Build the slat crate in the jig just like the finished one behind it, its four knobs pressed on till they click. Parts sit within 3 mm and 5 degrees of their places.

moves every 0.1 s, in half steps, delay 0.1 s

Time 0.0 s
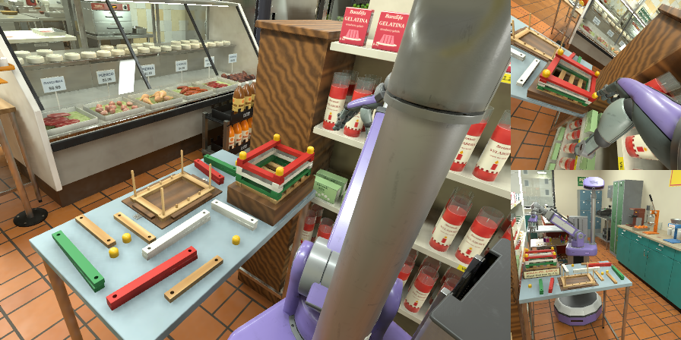C531 R585586456500600500440500580093t515490622i521603619m504605623r487605619l472601598e595550419

hold
R483496509500498500500
R458492520500494500500
R427488534500488500500
R402484545500484500500
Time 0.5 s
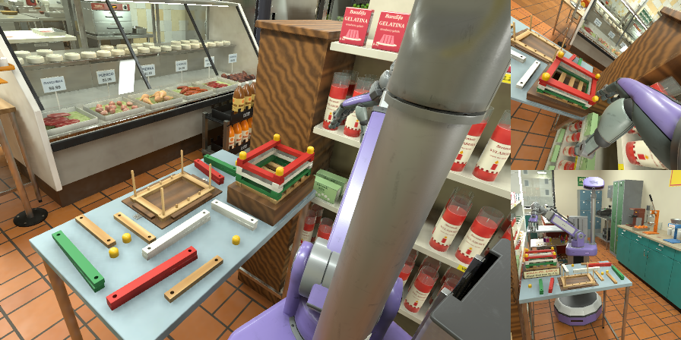C531 R580585459500600500438500578093t515490622i521603619m504605623r487605619l472601598e593550420

R389480552500482500500
R384480553502480501500
R384480553502480501500
R386480554501480503500
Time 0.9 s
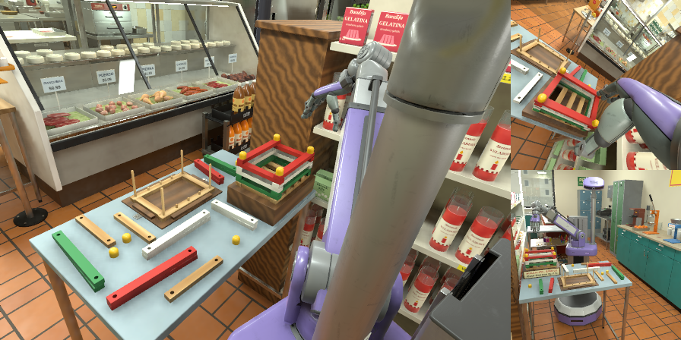C531 R559582468501600500429501570093t515490622i521603619m504605623r487605619l472602598e579546430

R386480554501480503500
R385480556501480503500
R386478554502482501500
R383478555502482501500
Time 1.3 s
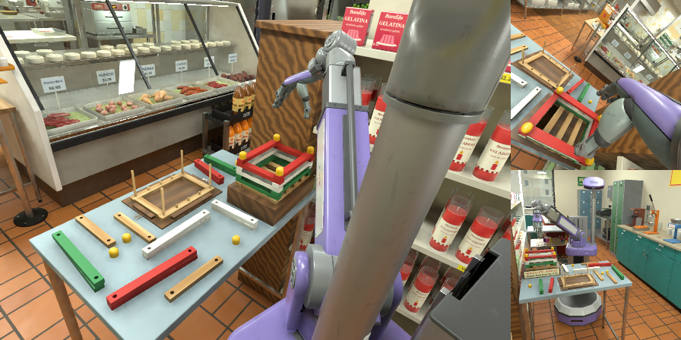C531 R538578479500600500420501560093t515490622i521603619m504605623r487605619l472602598e563543443

R384480553502482501500
R384480553501480503500
R387480552501480503500
R386478554501480503500
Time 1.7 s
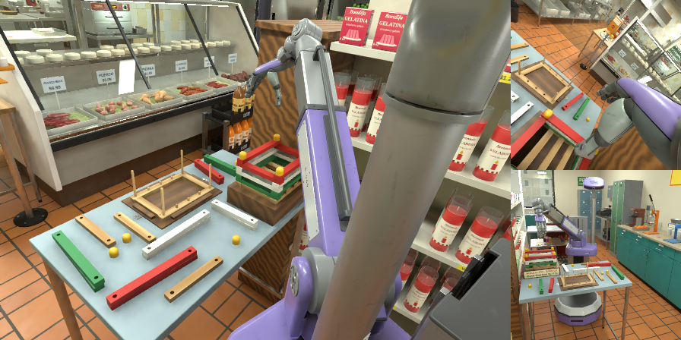C531 R516574489501600500414501550093t515490622i521603619m504605623r487605619l472602598e546538456

R391480553502482501500
R404482546502484501500
R434486531501490503500
R466492515499494502500
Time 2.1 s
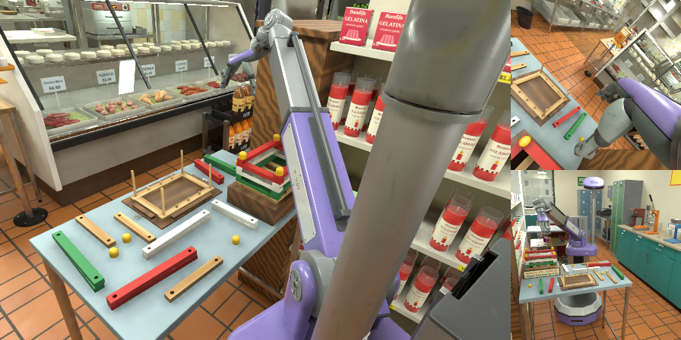C531 R496571498501600500408501540093t515490622i521603619m504605623r487605619l472602598e529534468

hold
hold
hold
hold
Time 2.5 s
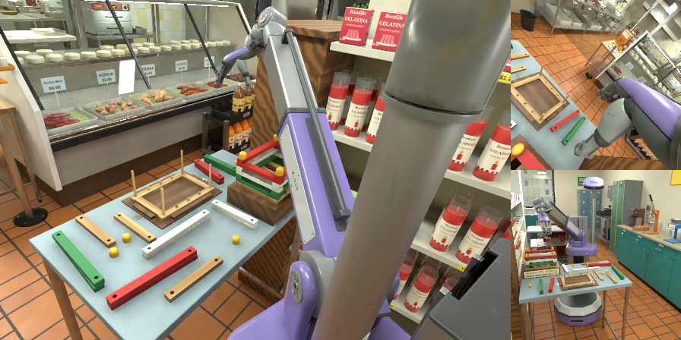C531 R493571500500600500408501538093t515490622i521603619m504605623r487605619l472602598e525533471

hold
R503498499
hold
R504496498
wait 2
R500500496
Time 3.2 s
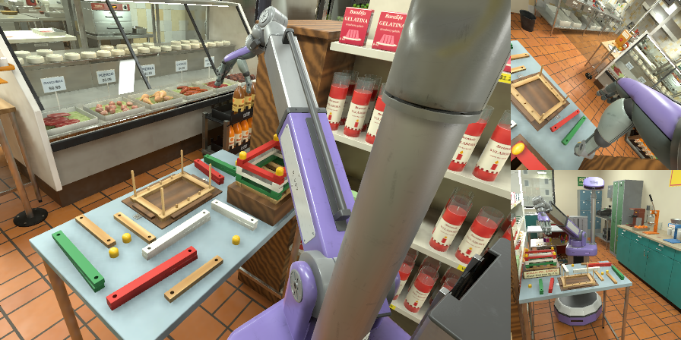C531 R493570499500600500408500539093t515490622i521603619m504605623r487605619l472602598e526533471

R492500477502498501500
R483500453502494501500
R474498425500490500500
R470500409500486500500
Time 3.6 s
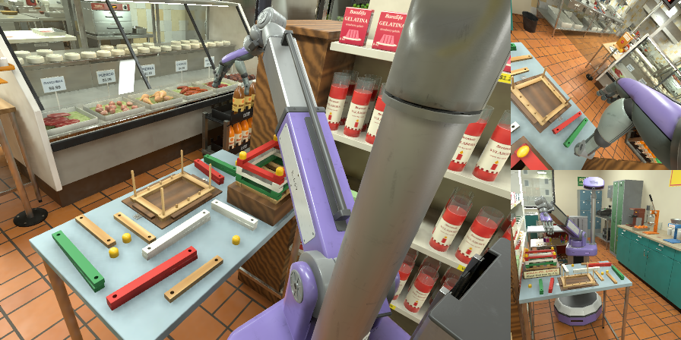C531 R491571494500600500407500536093t515490622i521603619m504605623r487605619l472602598e525533468

R464500398500484500500
R462502397500484500500
R462500397500486500500
R463500396499486502500
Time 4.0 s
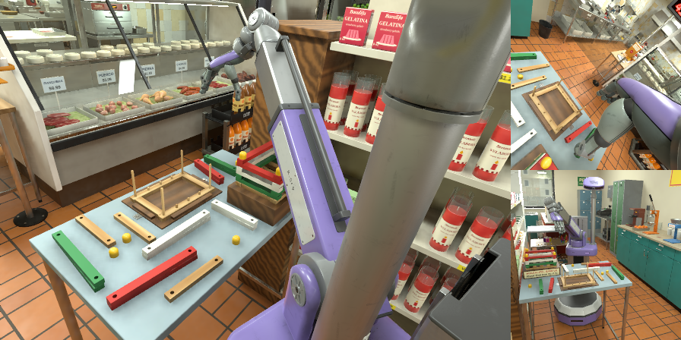C531 R484571475500600501404500527093t515490622i521603619m504605623r487605619l472602598e520535453

R463500396499486502500
R462500397497484501500
R468500408498486499500
R473500422498488499500
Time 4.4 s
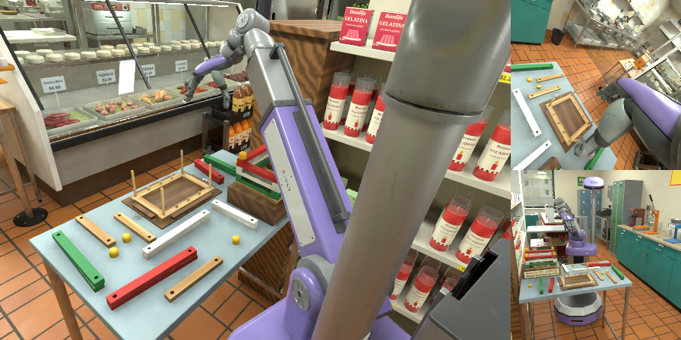C531 R477571456500600501402500518093t515490622i521603619m504605623r487605619l472602598e514536437

R486500453
R495500481
hold
hold
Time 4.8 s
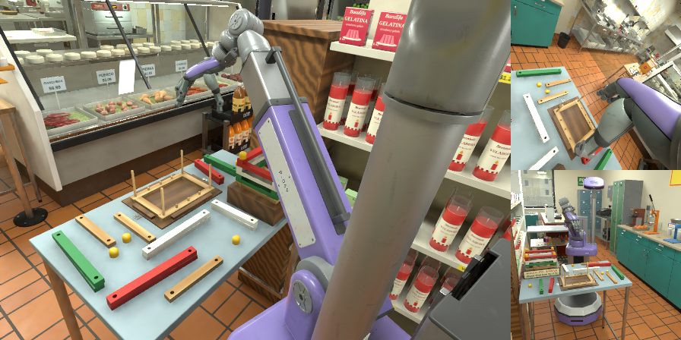C531 R474571448500600501401500514093t515490622i521603619m504605623r487605619l472602598e511536429

R502498501
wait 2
R503492499e502494501
R503480499e502482501
R502464501e502466501
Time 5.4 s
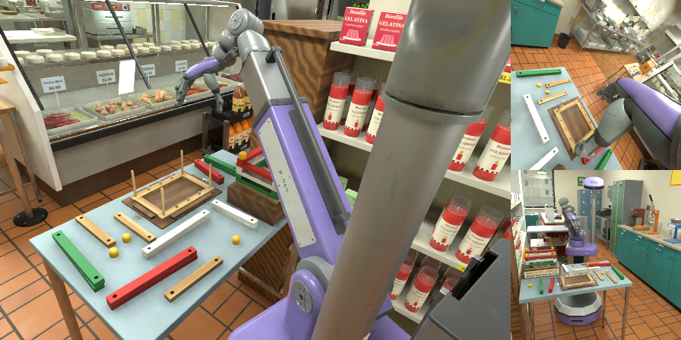C531 R474571448500600500401500514093t515490622i521603619m504605623r487605619l472602598e511536430

R502454501e499456502
R500448500e499450502
R501446498e500448500
R503448499e500450500
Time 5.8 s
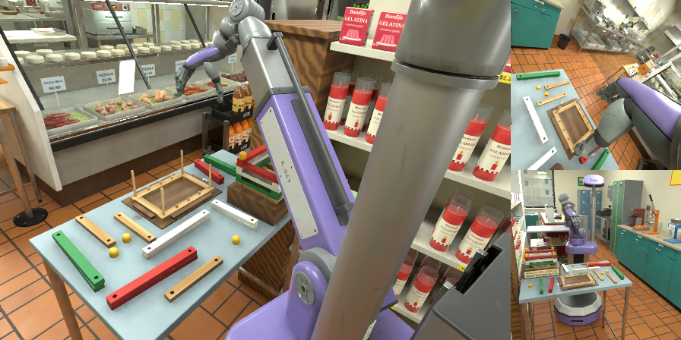C531 R474563448500600500401500514093t515490622i521603619m504605623r487605619l472602598e511528430

R503450499e500452500
R502448501e502450501
R502458501
Re502478501
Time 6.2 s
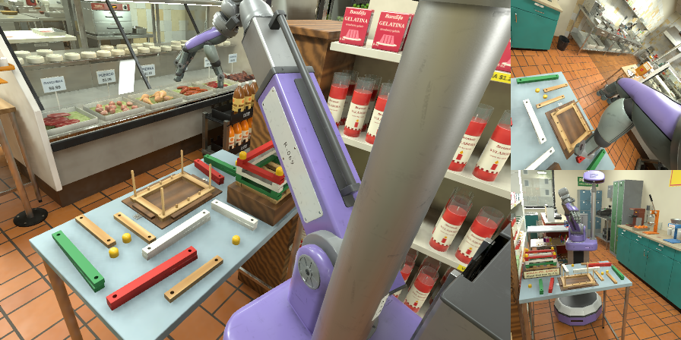C531 R474553448500600500401500514093t515490622i521603619m504605623r487605619l472602598e511519430

R503490499e503490499
R501486498e503486499
R501474498e503474499
R503464499e501464498
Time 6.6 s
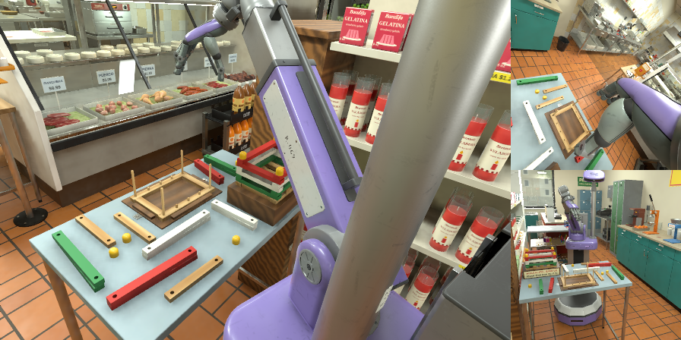C531 R474550448500600500401500514093t515490622i521603619m504605623r487605619l472602598e511515430

R503460499e502462501
R502460501e502462501
Re501476498
Re502490501
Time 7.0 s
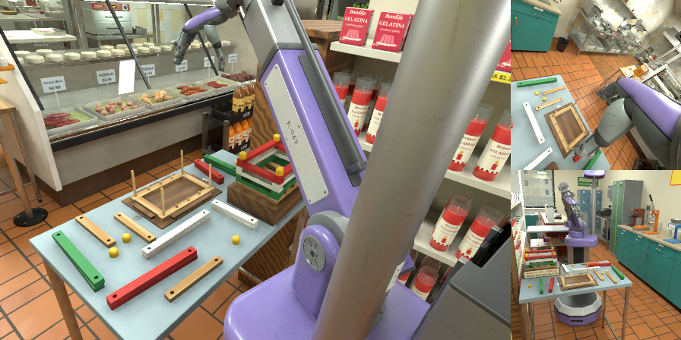C531 R474543448500600500401500514093t515490622i521603619m504605623r487605619l472602598e511508430

R503496499e503496499
R503492499e503492499
R503488499e501486498
R501474498e501474498
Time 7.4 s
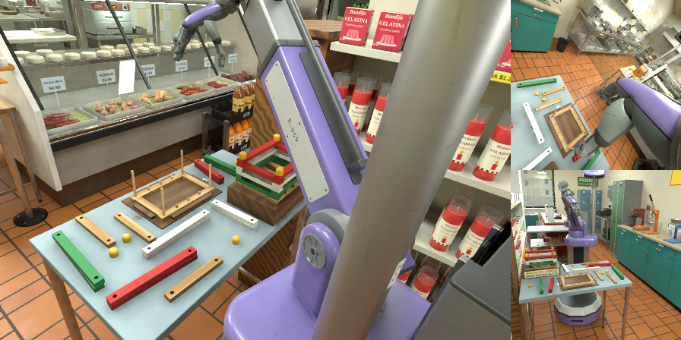C531 R474541448500600500401500514093t515490622i521603619m504605623r487605619l472602598e511507430

R500468500e503466499
R502474501e503472499
Re502488501
R503496499
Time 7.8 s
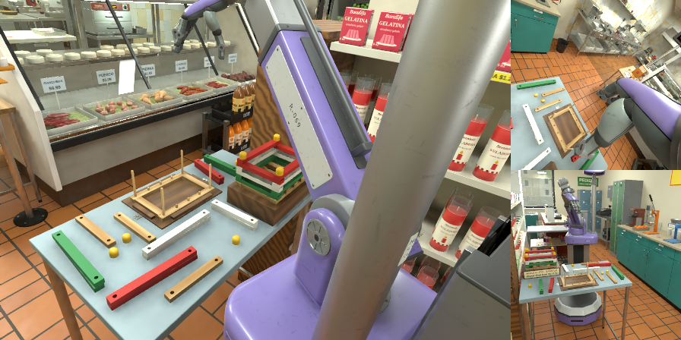C531 R474536448500600500401500514093t515490622i521603619m504605623r487605619l472602598e511502430

hold
hold
hold
hold
B499501499
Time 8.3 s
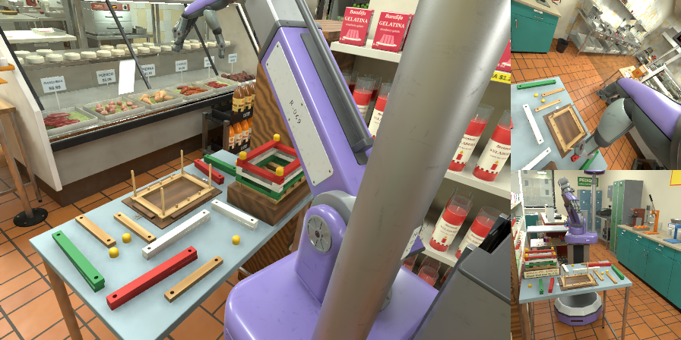C531 R474536448500600500401500514093t515490622i521603619m504605623r487605619l472602598e511501430

B498503496
B496507492
B494511489
B492514485
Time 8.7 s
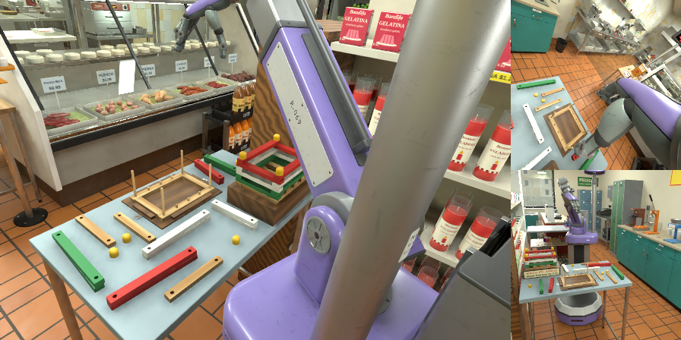C531 R475536447500600500401500515093t515490622i521603619m504605623r487605619l472602598e512501429

B491518481
B489521478
B487524474
B485527470
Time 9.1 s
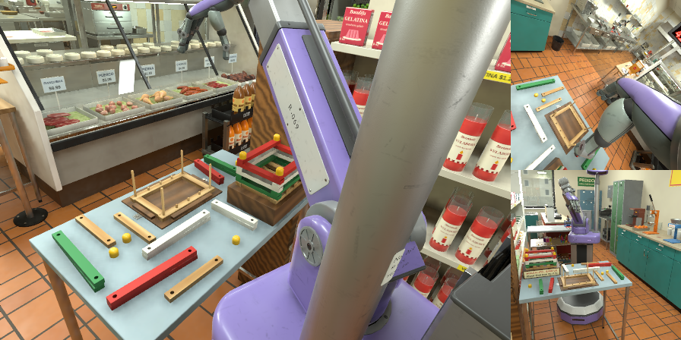C531 R478536444500600500402500521093t515490622i521603619m504605623r487605619l472602598e513501424

B484530467
B483534464
B481537461
B480540458
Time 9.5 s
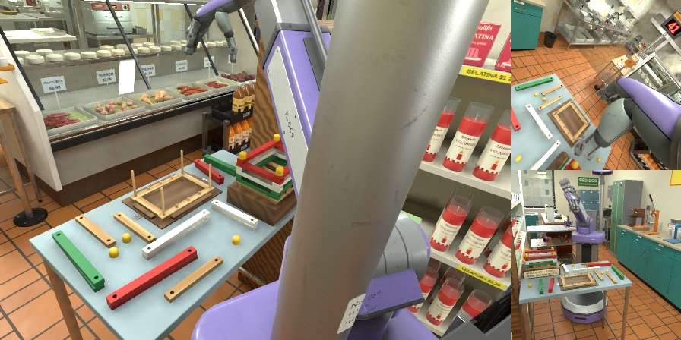C531 R483536439500600500405500531093t515490622i521603619m504605623r487605619l472602598e516501416

B478543455
B478545452
B476548448
B475550446
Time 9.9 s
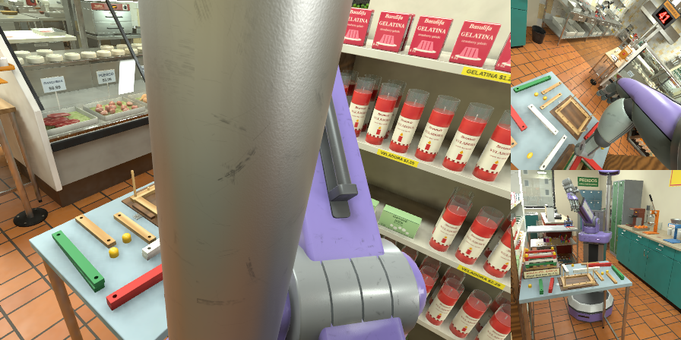C531 R488536431500600500410500543093t515490622i521603619m504605623r487605619l472602598e518501404

B473553444
B473554443
B472556440
B472558439
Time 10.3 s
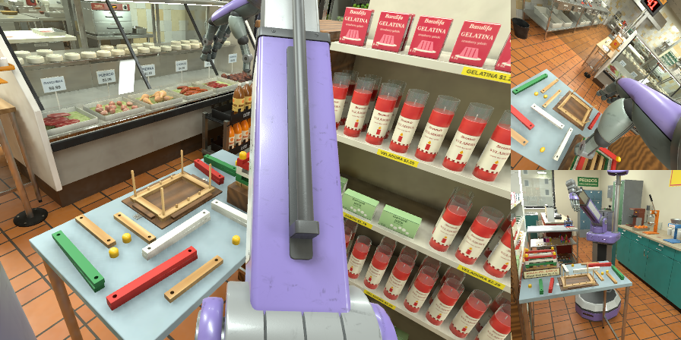C531 R493536420500600500418500557093t515490622i521603619m504605623r487605619l472602598e518501390

B471560437
B470561436
B469563433
B470563433
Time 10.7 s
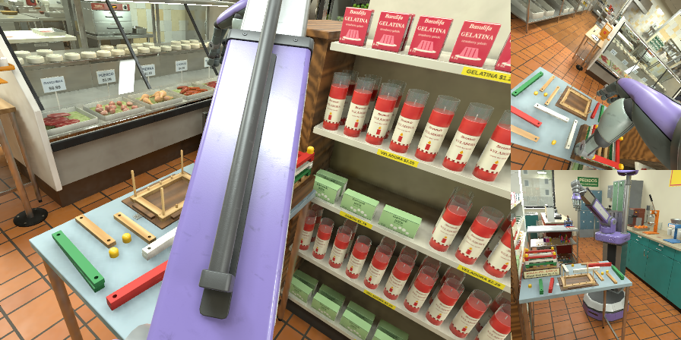C531 R496536407500600500430500571093t515490622i521603619m504605623r487605619l472602598e516501373

B469564432
B469564432
B469565432
B469566431
